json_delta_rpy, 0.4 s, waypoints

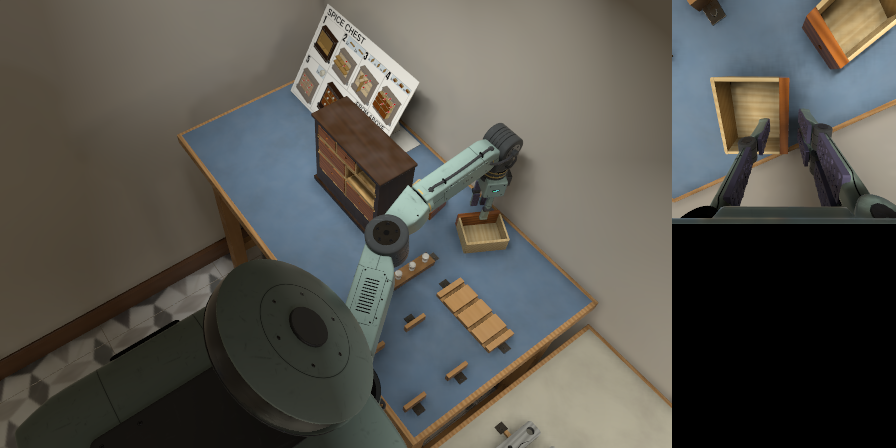R 858 256 74, 0 0 -100, 48 88 0, 36. Base. Camera -3 -302 1339, 33 47 -82, 82 -58 0

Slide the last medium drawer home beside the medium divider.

{"arm": {"position": {"x": -0.6, "y": -0.2, "z": -34.9}, "rotation": {"roll": 0.0, "pitch": 0.5, "yaw": 0.2}, "grip": 0.00}, "base": {"forward": 0.0, "left": 0.3, "turn_left": 0.0}}
